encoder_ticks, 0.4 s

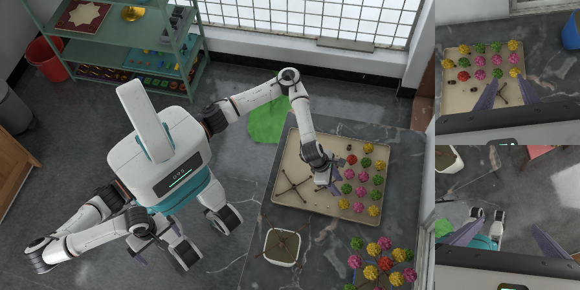R joints 147 50 -106 118 -45 98 -113, 300 -199 329, 0 0 -100, 0 -100 0, 128. L joints 116 74 -115 109 -107 80 -107, 495 447 145, 34 25 -91, 59 -80 0, 51. Torso joints 247. Base. Camera 865 -186 1671, -47 23 -85, 63 76 -14
3725,2613,836,3396,1537,3167,760,128,3371,2885,734,3294,828,2956,833,51,247,0,0,2048

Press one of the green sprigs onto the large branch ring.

3725,2613,836,3395,1537,3167,759,128,3359,2918,665,3214,806,2851,758,51,247,0,0,2048
